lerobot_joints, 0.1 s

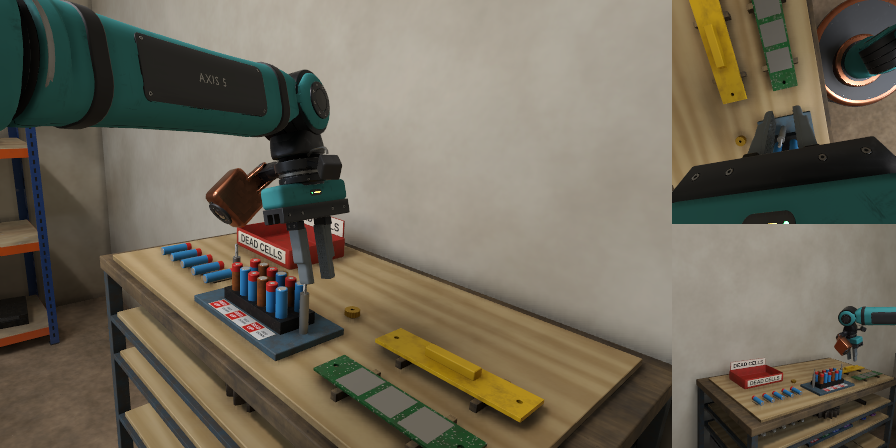R joints 17 -16 112 -16 91 -67, 433 -174 142, -18 -23 -96, -78 62 0, 25. Base. Camera -169 -297 377, 95 16 -26, 18 -98 5
{"j1.pos": 16.6, "j2.pos": -16.1, "j3.pos": 111.5, "j4.pos": -15.6, "j5.pos": 90.9, "j6.pos": -67.4, "grip.pos": 23, "forward.pos": 0.0, "left.pos": 0.0, "turn_left.pos": 0.0}

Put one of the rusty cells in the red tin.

{"j1.pos": 4.3, "j2.pos": -10.8, "j3.pos": 109.0, "j4.pos": -20.7, "j5.pos": 95.9, "j6.pos": -55.3, "grip.pos": 23, "forward.pos": 0.0, "left.pos": 0.2, "turn_left.pos": 0.0}
